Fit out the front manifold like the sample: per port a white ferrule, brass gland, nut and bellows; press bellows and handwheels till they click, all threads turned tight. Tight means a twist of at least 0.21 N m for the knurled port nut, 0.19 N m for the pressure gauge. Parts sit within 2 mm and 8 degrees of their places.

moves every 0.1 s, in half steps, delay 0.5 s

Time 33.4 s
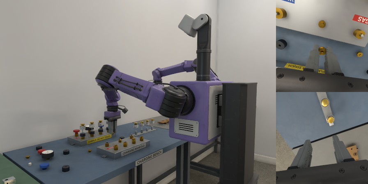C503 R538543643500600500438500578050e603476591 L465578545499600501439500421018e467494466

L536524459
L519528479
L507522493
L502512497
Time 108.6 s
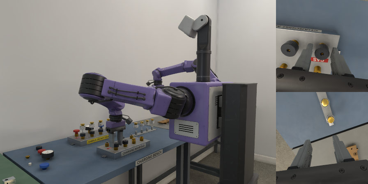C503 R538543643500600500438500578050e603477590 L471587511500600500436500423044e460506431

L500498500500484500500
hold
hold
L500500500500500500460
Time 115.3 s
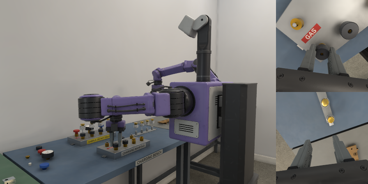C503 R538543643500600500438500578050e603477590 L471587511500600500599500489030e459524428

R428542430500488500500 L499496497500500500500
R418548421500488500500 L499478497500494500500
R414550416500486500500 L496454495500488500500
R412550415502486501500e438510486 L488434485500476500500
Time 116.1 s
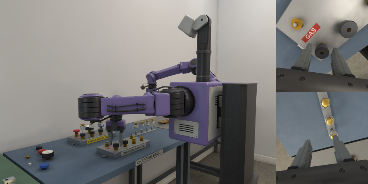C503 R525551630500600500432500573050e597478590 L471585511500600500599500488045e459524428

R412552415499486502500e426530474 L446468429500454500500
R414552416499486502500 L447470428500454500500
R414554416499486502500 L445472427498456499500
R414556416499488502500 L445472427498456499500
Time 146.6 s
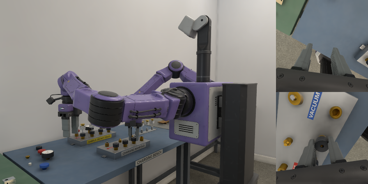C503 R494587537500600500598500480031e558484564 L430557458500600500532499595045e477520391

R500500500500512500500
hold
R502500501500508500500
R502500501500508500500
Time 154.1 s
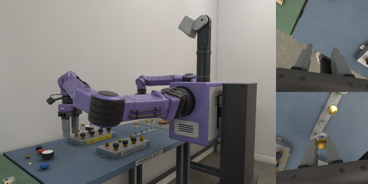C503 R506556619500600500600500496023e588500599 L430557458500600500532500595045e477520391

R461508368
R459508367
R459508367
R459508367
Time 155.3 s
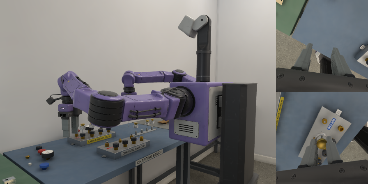C503 R486553556500600500600500496023e565496583 L430557458500600500532500595045e477520391

R468518391e454528416
R474526414
R484532447
R491532473
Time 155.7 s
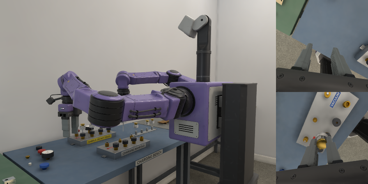C503 R478554533500600500600500496023e553497570 L430557458500600500532500595045e477520391

hold
hold
hold
hold
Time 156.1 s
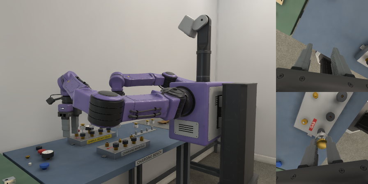C503 R472557514501600500600499496023e545501556 L430557458500600500532500595045e477520391

hold
R503504502
R504506505
R504510505
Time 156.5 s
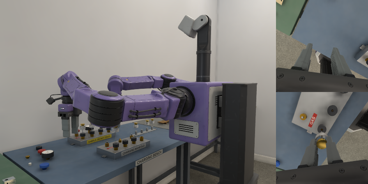C503 R471561511500600500600500496023e544504553 L430557458500600500532500595045e477520391

R502512504
R502514501
R500514500
R500514500
R501514498
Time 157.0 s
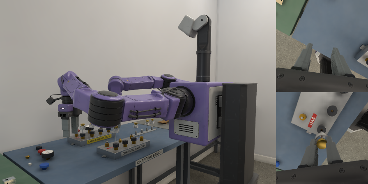C503 R472561511500600500600500496023e544504554 L430557458500600500532499595045e477520391

R501516498
R500514500
R498514499
R498514499
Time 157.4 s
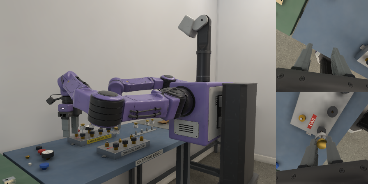C503 R472564511500600500600500496023e544506555 L430557458500600500532499595045e477520391

R498514499
R500514500
R500514500
R500516500
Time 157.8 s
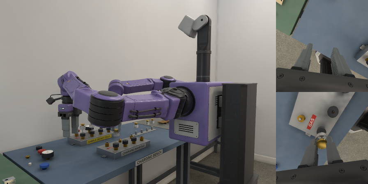C503 R472566511500600500600500496023e543507555 L430557458500600500532499595045e477520391

R500516500
R500514500
R500520500
R499524502
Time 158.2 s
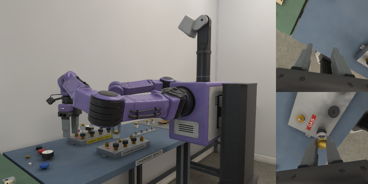C503 R471569511500600500600500496023e543508554 L430557458500600500532499595045e477520391

R497528501
R497502501
hold
hold
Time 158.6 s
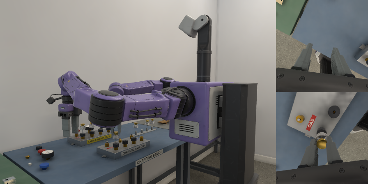C503 R471570511500600500600500496023e543509555 L430557458500600500532500595045e477520391

hold
hold
hold
R500502500
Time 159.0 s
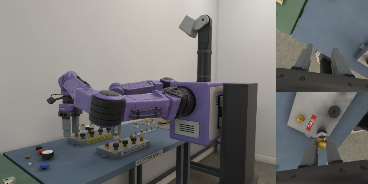C503 R471570511499600500600501496023e543509555 L430557458500600500532500595045e477520391

hold
R500504500
hold
hold
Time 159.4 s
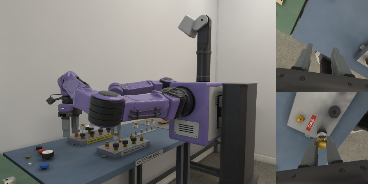C503 R471570511500600500600500496023e543509554 L430557458500600500532499595045e477520391

R500500500
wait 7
R500500500500500500520
hold
hold
hold
hold
hold
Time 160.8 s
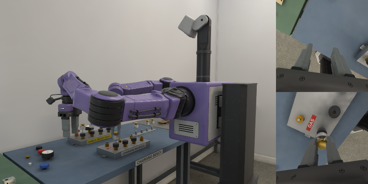C503 R471570511500600500600500496025e543509554 L430557458500600500532499595045e477520391

R502494501
R502474501
R505454510
R514444537502500501500
R526452571
R537470602
R544490621
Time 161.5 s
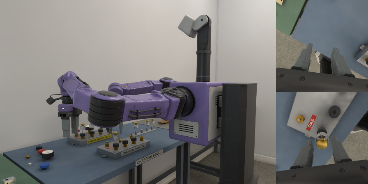C503 R471570511500600500600500496043e543509554 L430557458500600500532499595045e477520391

R547504627
R548510628
R548512628
R547512630
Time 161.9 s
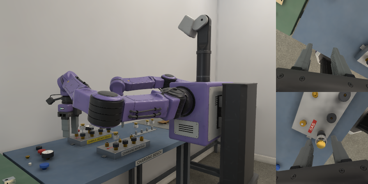C503 R474562518500600501600500496043e545504559 L430557458500600501532499595045e477520391

R549512631
R549510631
R547510630
R547510630
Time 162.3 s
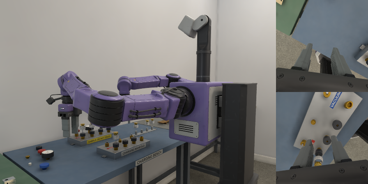C503 R482562539499600500600501496043e555502575 L430557458500600500532499595045e477520391

R547510630
R547510630
R547510630
R547510630
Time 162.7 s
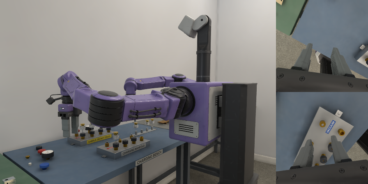C503 R490563561500600500600500496043e567503588 L430557458500600500532499595045e477520391

R548510628
R548510628
R547510630
R547510630
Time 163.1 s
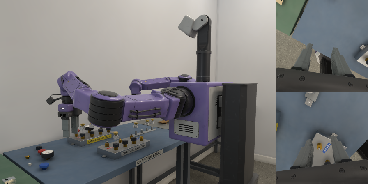C503 R499565585500600500600500496043e582504597 L430557458500600500532499595045e477520391

R547510627
R545510622
R540514609
R531518589502498501500
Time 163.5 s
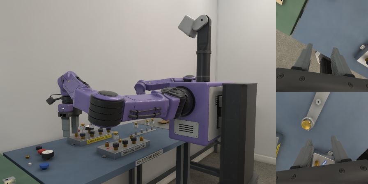C503 R506567604500600500600500496043e589504600 L430557458500600500532499595045e477520391

R522526559
R513528535
hold
R501510506
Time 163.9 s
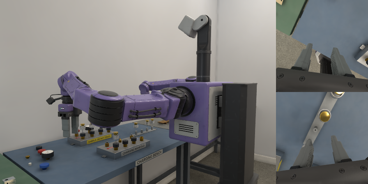C503 R515569627500600500600500496043e595506603 L430557458500600500532499595045e477520391

hold
hold
hold
R500514500
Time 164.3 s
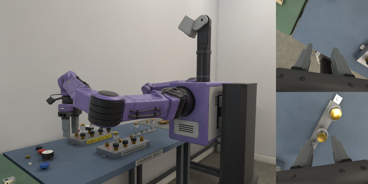C503 R518573635499600500600501497043e596508603 L430557458500600500532500595045e477520391

R499526497498500499500
R499534497
R498528499
R500518500
hold
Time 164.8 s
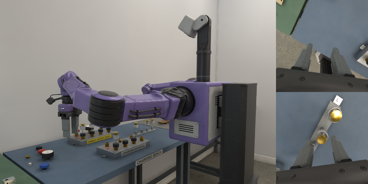C503 R518574635499600501600501497043e596509603 L430557458500600500532500595045e477520391

hold
hold
R500500500500500500460
R500500500500500500460
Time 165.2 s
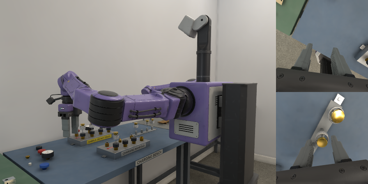C503 R518578635500600500600500497043e595511603 L430557458500600500532500595045e477520391

R500500500500500500471
hold
hold
hold
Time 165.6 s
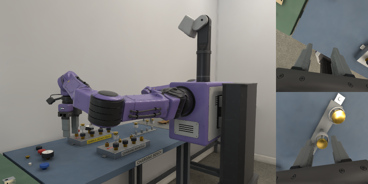C503 R518579635500600500600500497043e595512603 L430557458500600500532500595045e477520391

R500476500
R500448500
R500412500
R500392493
R492392469
R482406439
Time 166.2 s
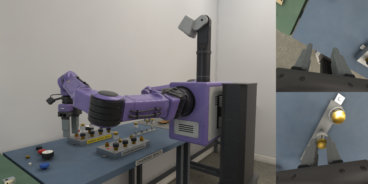C503 R518579635500600500600500497023e595512603 L430557458500600500532500595045e477520391

R473438409
R467468388
R463490376
R462498371500500500500
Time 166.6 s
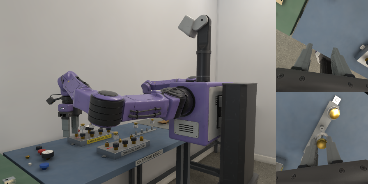C503 R518563634500600500600500497023e596504602 L430557458500600500532500595045e477520391

R462502371
R463500369
R463500369
R462500371
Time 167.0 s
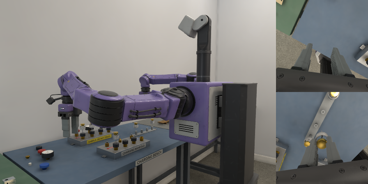C503 R513555620500600500600500497023e595500601 L430557458500600500532500595045e477520391

R462502371
R462502371
R462500371
R462500371
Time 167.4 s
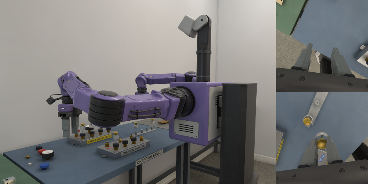C503 R506555598500600501600500497023e591498599 L430557458500600500532500595045e477520391

R462500371
R462500371
R462500371
R462500371
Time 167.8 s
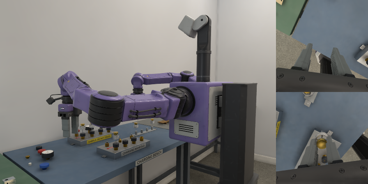C503 R499555576500600501600500497023e582497595 L430557458500600500532500595045e477520391

R462500374
R465502377
R469510392
R475520413
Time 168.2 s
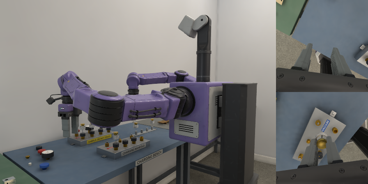C503 R492555555500600501600500497023e571497589 L430557458500600500532500595045e477520391

R485528443
R492530469
R498522489
hold
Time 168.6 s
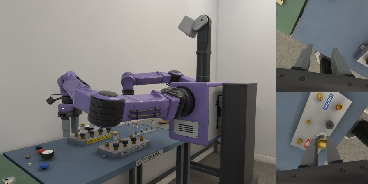C503 R486556534500600501600500497023e559497578 L430557458500600500532500595045e477520391

hold
hold
hold
R500502500
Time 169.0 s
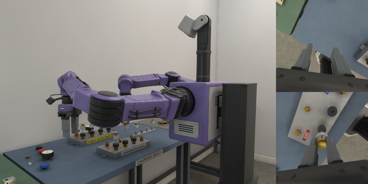C503 R483560524500600500600500497023e553500571 L430557458500600500532500595045e477520391

R500506500
R501510498
R503512499
R503514499
R502514501
R500514500
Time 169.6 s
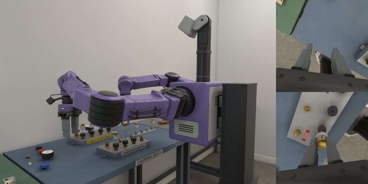C503 R483561524500600500600500497023e552501571 L430557458500600500532499595045e477520391

R499514502
R500516500
R500516500
R500516500
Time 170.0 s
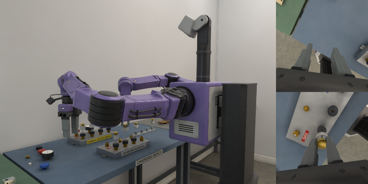C503 R483563524500600500600500497023e552502571 L430557458500600500532499595045e477520391

R499514502
R501514503
R501514503
R500514500
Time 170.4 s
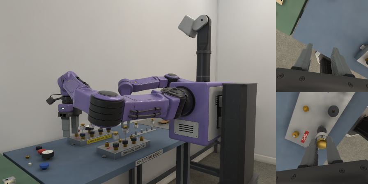C503 R483565524500600500600500497023e552503571 L430557458500600500532499595045e477520391

R500514500
R500514500
R500514500
R500520500
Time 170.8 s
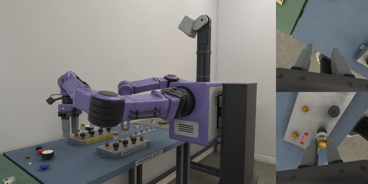C503 R483568524500600500600500497023e552504571 L430557458500600500532499595045e477520391

R500524500
R499530502
R499500502
hold
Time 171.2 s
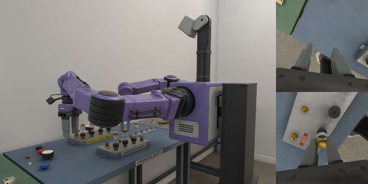C503 R483570524500600500600500497023e551505571 L430557458500600500532499595045e477520391

hold
hold
hold
hold
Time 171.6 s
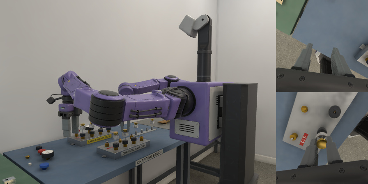C503 R483570524499600500600501497023e551506571 L431557458500600500532500595045e477519391

R500500500
R500502500
hold
hold
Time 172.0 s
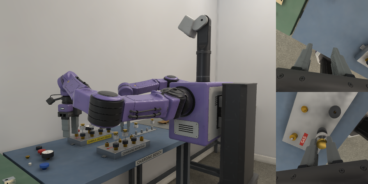C503 R483570524500600500600500497023e552506572 L430557458500600500532499595045e477520391

R500502500500500500520
hold
hold
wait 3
R501486503
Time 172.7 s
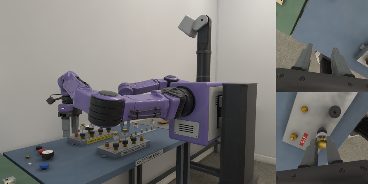C503 R483570524500600500600500497025e551506571 L430557458500600500532500595045e477520391

R502462504
R508446522
R520444553500498500500
R530458586
R540478611
R544496624
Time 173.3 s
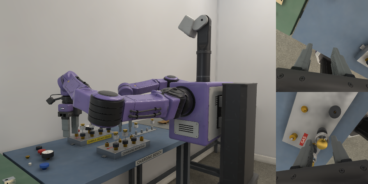C503 R483569524500600500600500497043e552505571 L430557458500600500532499595045e477520391

R547508627501498498500
R547510627
R547510627501498498500
R547510630
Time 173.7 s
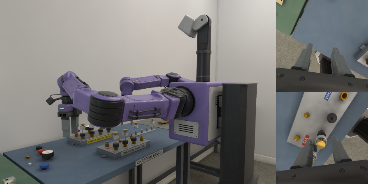C503 R485562531499600500600501497043e556501576 L430557458500600501532499595045e477520391

R547510630500498500500
R547512630
R547510627500498500500
R547510627
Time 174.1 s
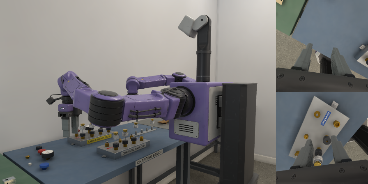C503 R493562552499600500600501498043e568500588 L430557458500600500532499595045e477520391

R547510627501498498500
R545510629
R545510629501498498500
R545510629
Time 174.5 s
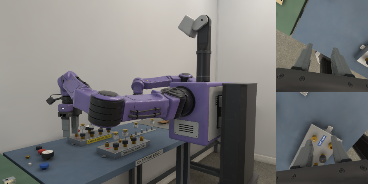C503 R501563574499600500600501499043e582501596 L430557458500600500532499595045e477520391

R545512629
R545510629500498500500
R547510627
R547510627
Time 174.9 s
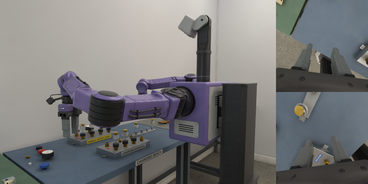C503 R509565595500600500600500500043e592502601 L430557458500600500532499595045e477520391

R546510625
R541512617503498499500
R535518601
R527522577
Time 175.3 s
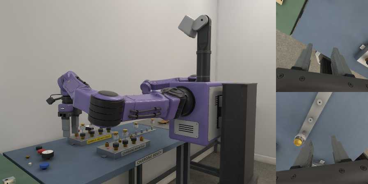C503 R517567616500600500600500501043e599504603 L430557458500600500532499595045e477520391

R516528549500498500500
R510526525
hold
hold
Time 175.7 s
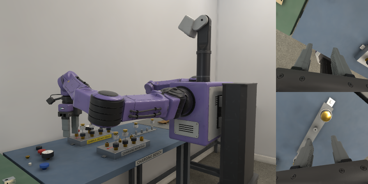C503 R526569639500600500600500502043e601506604 L430557458500600500532499595045e477520391

hold
hold
R499514497
R499526497
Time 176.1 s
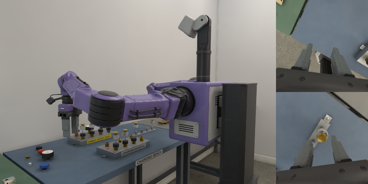C503 R529573647500600499600500503043e599509604 L430557458500600500532500595045e477520391

R499534497
R498528499502500501500
R501520498
hold
R500502500
